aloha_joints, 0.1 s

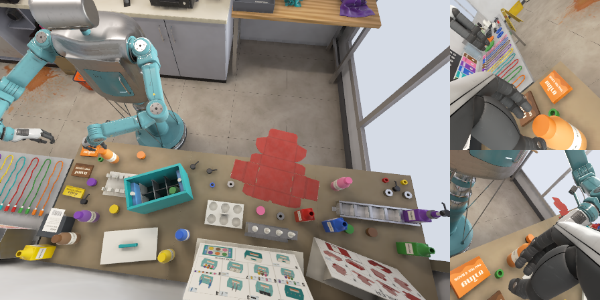R joints 75 38 -52 73 104 -101 -77, 501 -221 262, -1 1 -100, -38 93 1, 16, tips 15 31 124, 21 62 125, 4 62 125. L joints 76 25 -77 91 85 -60 -24, 480 2 190, 2 0 -100, -11 99 0, 43, tips 15 -18 124, 21 -75 125, 4 -76 126. Torso joints 326. Base. Camera 824 732 1205, -37 -6 -93, -12 99 -1
[1.331, 0.439, -1.343, 1.590, 1.483, -1.038, -0.424, 0.45, 0.015, -0.018, 0.124, 0.021, -0.075, 0.125, 0.004, -0.076, 0.126, 1.304, 0.658, -0.913, 1.273, 1.814, -1.764, -1.338, 0.17, 0.015, 0.031, 0.124, 0.021, 0.062, 0.125, 0.004, 0.062, 0.125, 0.326, 0.000, 0.000, 0.000]

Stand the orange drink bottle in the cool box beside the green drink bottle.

[1.311, 0.386, -1.349, 1.520, 1.508, -1.043, -0.487, 0.45, 0.015, -0.018, 0.124, 0.021, -0.075, 0.125, 0.004, -0.076, 0.125, 1.303, 0.658, -0.913, 1.273, 1.815, -1.764, -1.338, 0.17, 0.015, 0.031, 0.123, 0.022, 0.062, 0.125, 0.004, 0.063, 0.125, 0.326, 0.000, 0.000, 0.000]
